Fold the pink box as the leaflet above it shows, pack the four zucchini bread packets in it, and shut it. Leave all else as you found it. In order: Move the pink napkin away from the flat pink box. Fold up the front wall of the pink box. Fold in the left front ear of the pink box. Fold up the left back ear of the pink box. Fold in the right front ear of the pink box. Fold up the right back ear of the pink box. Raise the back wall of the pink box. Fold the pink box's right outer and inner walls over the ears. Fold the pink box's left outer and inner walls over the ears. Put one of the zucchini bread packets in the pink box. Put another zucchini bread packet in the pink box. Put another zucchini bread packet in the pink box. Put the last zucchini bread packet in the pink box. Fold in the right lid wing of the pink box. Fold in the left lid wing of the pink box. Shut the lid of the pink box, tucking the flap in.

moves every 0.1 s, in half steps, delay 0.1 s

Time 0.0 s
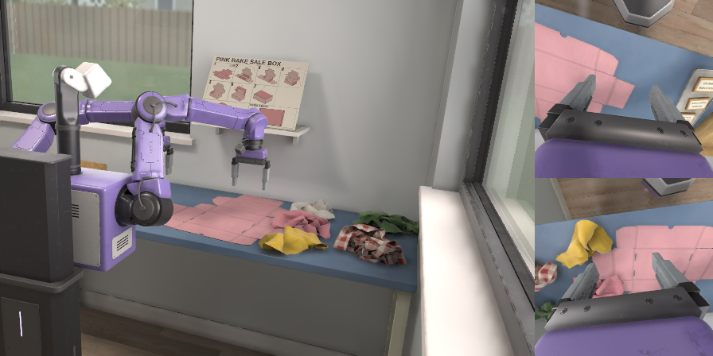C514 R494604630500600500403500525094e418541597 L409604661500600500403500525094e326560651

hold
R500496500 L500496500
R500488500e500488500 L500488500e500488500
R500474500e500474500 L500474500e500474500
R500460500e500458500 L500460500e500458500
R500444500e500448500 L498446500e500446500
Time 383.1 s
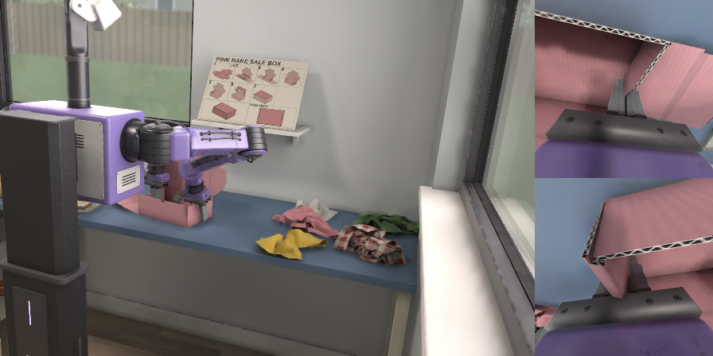C514 R451651674516595527413501549023e494562607 L403648697501600500412500547006e321577686

hold
hold
hold
R504538507
hold
R507540506
R507542506
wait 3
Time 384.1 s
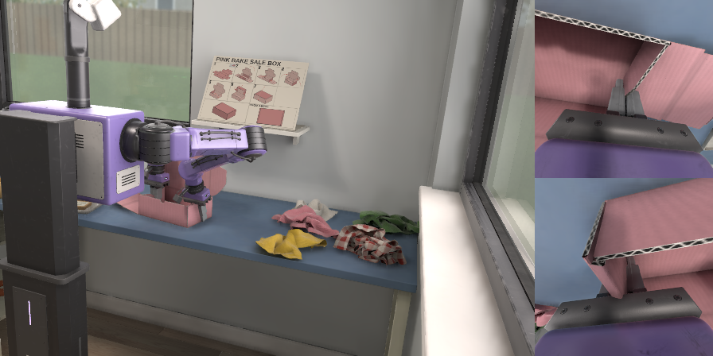C514 R451651674517595527413502549015e494561607 L403648697501600500412500547006e322577686

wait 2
R509542506
R509542504504504493495
R511542505
R514542503
R514542503502504490500
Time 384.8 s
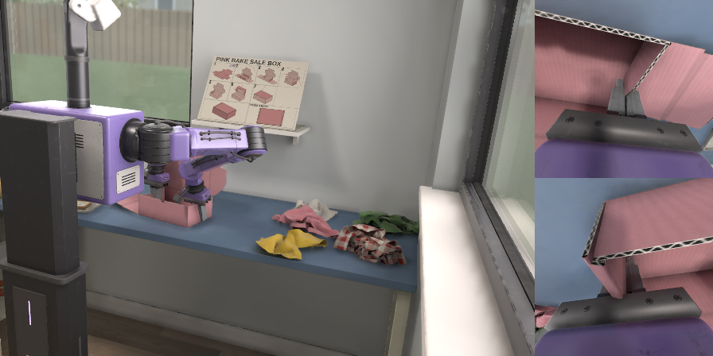C514 R450651674516595527413501549013e494561607 L403648697501600500412501547006e322577686

R514542503502504490496
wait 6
R514544503
R514546503
R514548501
hold
R516550502
hold
hold
hold
hold
R516550502502504490490
hold
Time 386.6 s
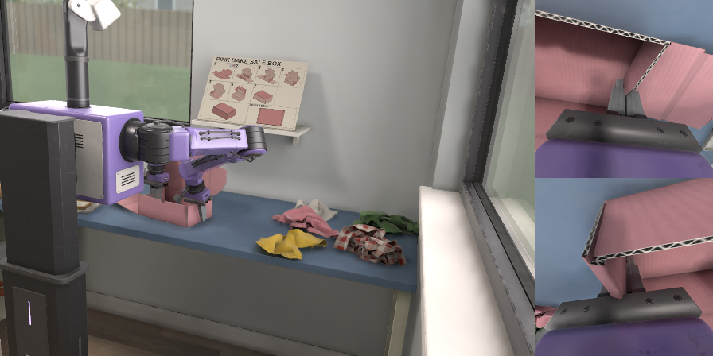C514 R450651674516595527413501549013e494561606 L403648697501600500412501547006e322577686

hold
hold
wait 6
R516550502503504488509
hold
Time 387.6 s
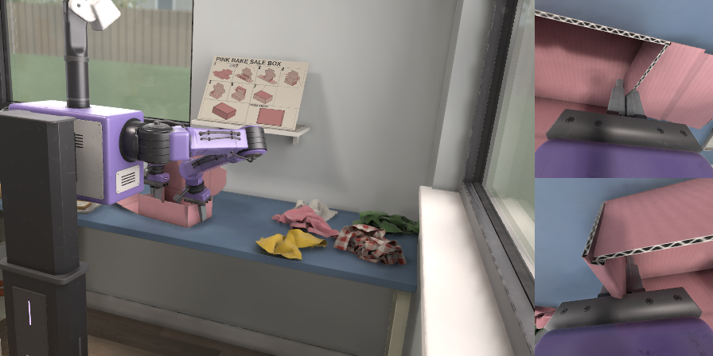C514 R450651674515595527413500549013e494561606 L403648697501600500412501547006e322577686

hold
hold
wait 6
R514542503502504490490
R512534503502504490510
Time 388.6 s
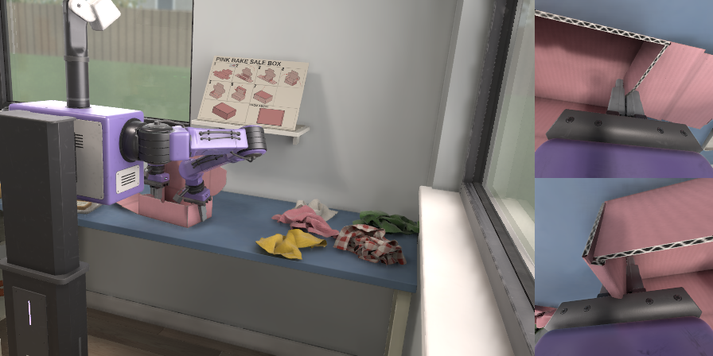C514 R450651674516595526413501549013e494561607 L403648697501600500412501547006e322577686

R512522503502504490505
R510510502
R507502504504504491505
R505498505
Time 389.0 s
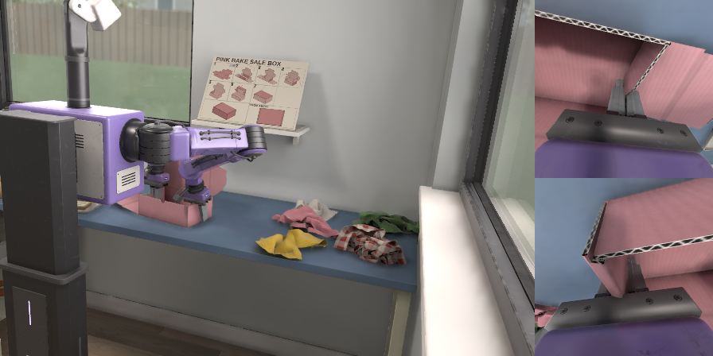C514 R451651674517595526413503549021e494561607 L403648697501600500412501547006e321576686

R503500505
hold
hold
hold
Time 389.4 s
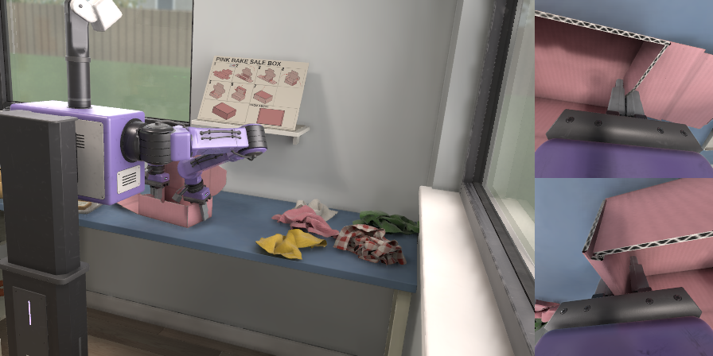C514 R451650674520594527414504550024e494560607 L403648697501600500412501547006e321576686

hold
R501506504502500499497
R501504504505500497500
R501502504507500496497
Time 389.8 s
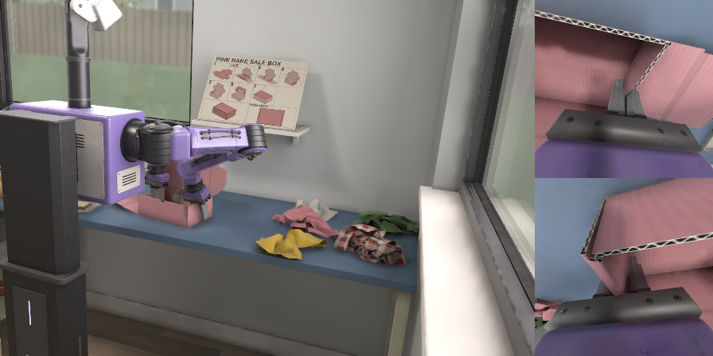C514 R451650674521594528414504550021e494560607 L403648697501600500412501547006e321576686

R501500502507500496500
R501502502505500495497
Re503506497
R501508504
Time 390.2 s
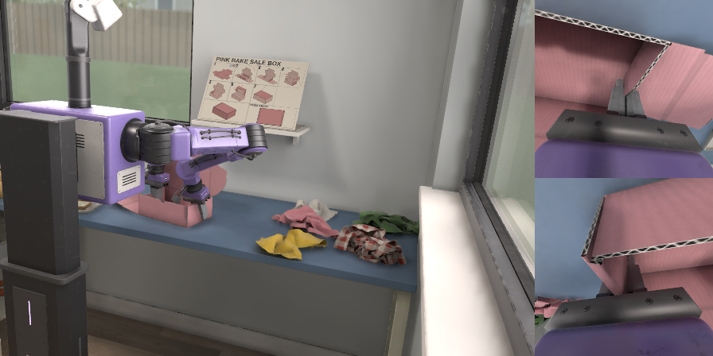C514 R451649674522592531414504550016e494560607 L403648697501600500412501548006e321576686

R501512504
R503520503500500498497
R505528503500500500496
R505536503500500498509
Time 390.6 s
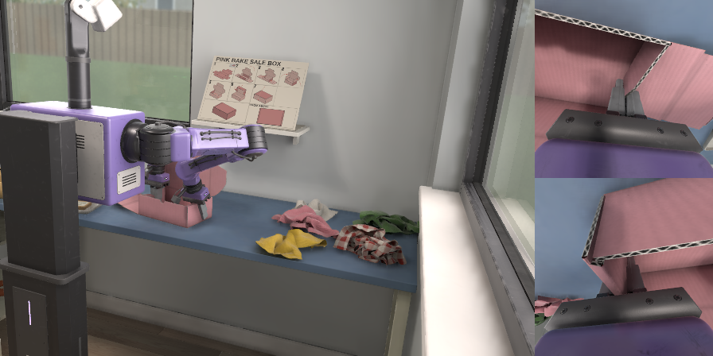C514 R451649674522592532414503550014e494561606 L403648697501600500412501548006e321577686

R508544502499502498509
R510548502
R510548502
hold
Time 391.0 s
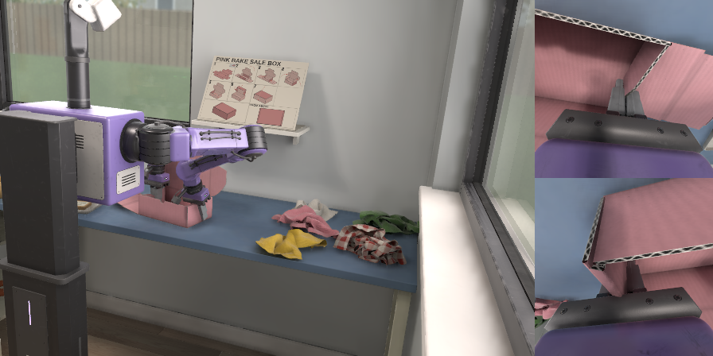C514 R451650674521593532413502550015e494561606 L403648697501600500412501547006e322577686

hold
R511544505
hold
hold
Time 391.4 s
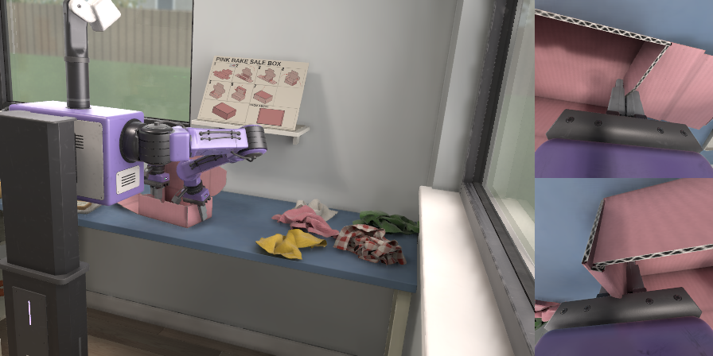C514 R451651674520593530413502550014e494561607 L403648697501600500412501547006e322577686

hold
L497526503
L495526505
L492524506
hold
R513542505504502493500 L492524508
L492524508
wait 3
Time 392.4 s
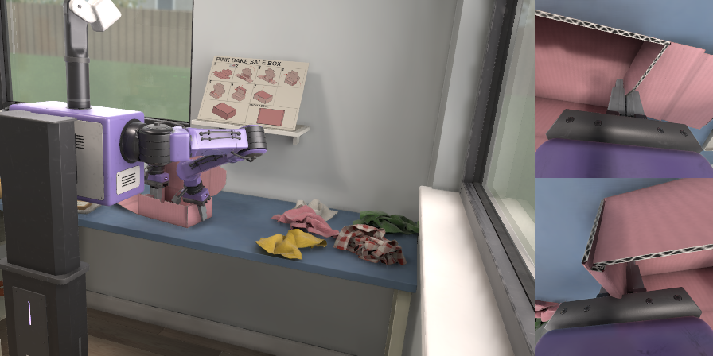C514 R451651674520593530413502549014e494561607 L403648696501600500412501547006e321577686

R513542505 L494524509
hold
hold
hold
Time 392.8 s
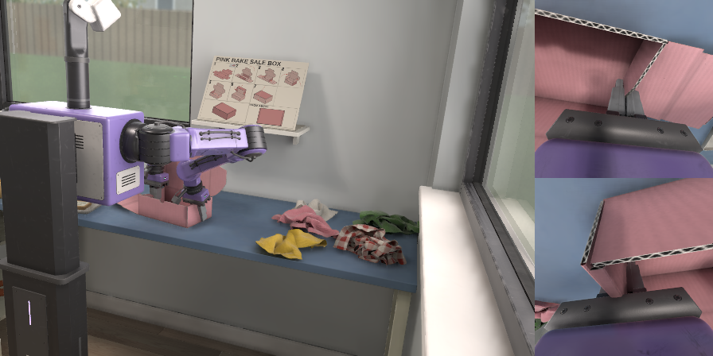C514 R451651674520593530413502550014e494561607 L402648697501600500412501547006e321577686

hold
hold
hold
R513534505 L496520507
